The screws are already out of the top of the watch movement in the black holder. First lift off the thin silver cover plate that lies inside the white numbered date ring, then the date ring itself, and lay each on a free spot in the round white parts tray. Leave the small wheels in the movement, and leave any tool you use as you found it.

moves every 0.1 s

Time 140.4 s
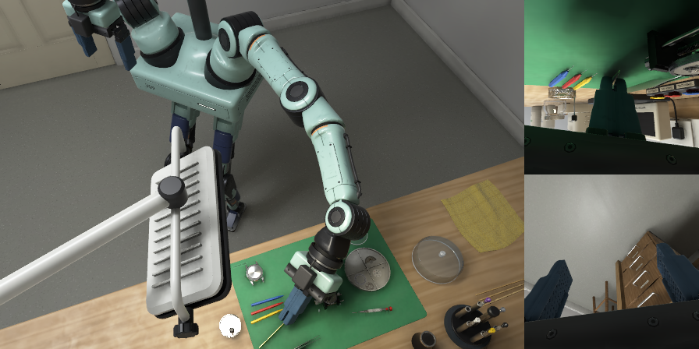C556 R422644421500600500590500457094e396597490 L514704300452563439568482428002e526664409

hold
hold
hold
L500499500500500500510
L500498500500500500513
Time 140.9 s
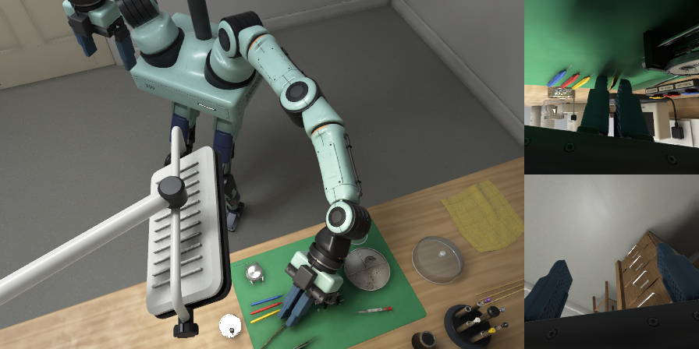C556 R422644421500600500590500457094e396597490 L515704300452563439568482428012e526664409

hold
L500498500500500500504
L500497500
L500496500
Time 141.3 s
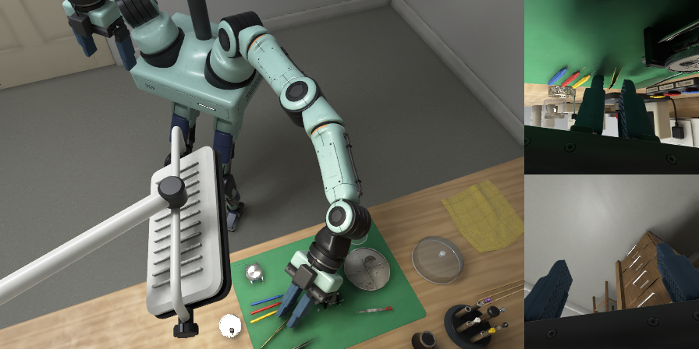C556 R422644421500600500590500457094e396597490 L514703300452563439567483428019e526664409

hold
hold
hold
L500498500500500500505
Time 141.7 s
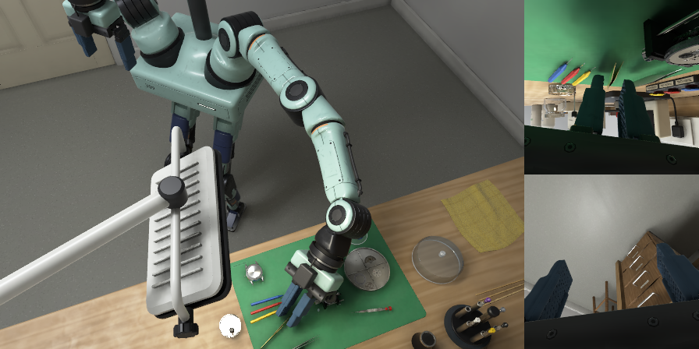C556 R422644421500600500590500457094e396597490 L514703300452563439567482428019e526664409

L500494501
L501487503
L501479507500500500516
L502468514
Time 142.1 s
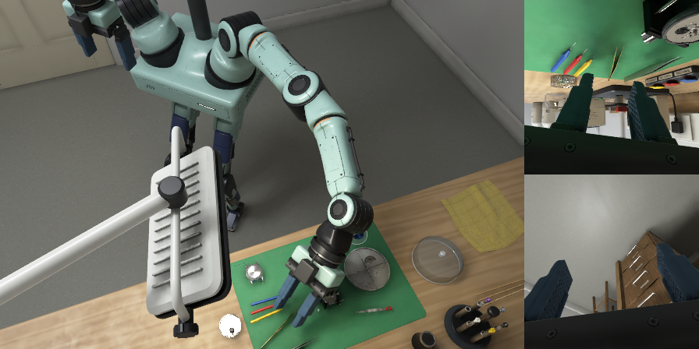C556 R422644421500600500590500457094e396597490 L515698302452563439568482428040e528661410

L502458521e526462525
L504450530e528455533
L503446534e525452536
L503446536e518453536
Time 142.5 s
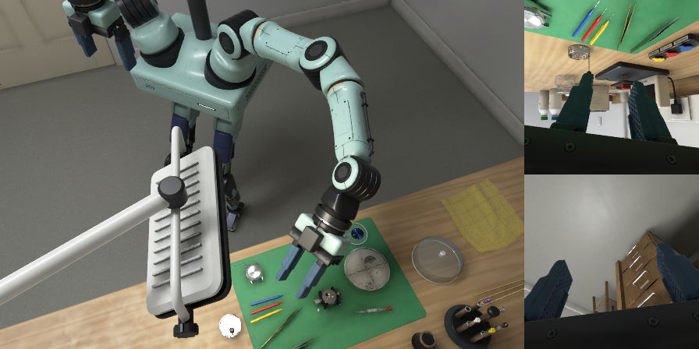C556 R422644421500600500590500457094e396597490 L516681311452563439568482429040e537646420

L502449533
L502461526
L501472518
L501485510
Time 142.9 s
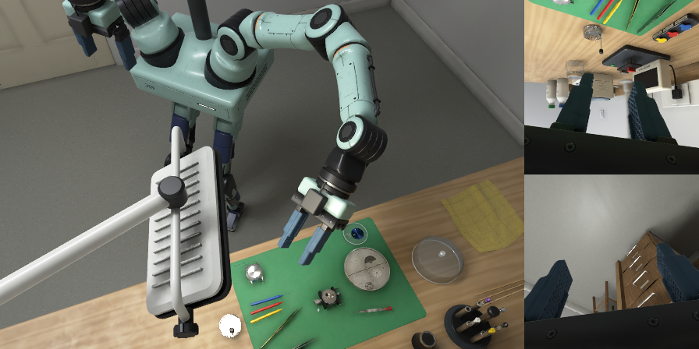C556 R422643421500600500590500457094e396597490 L516668320452563439568482428040e540634430

hold
hold
hold
hold
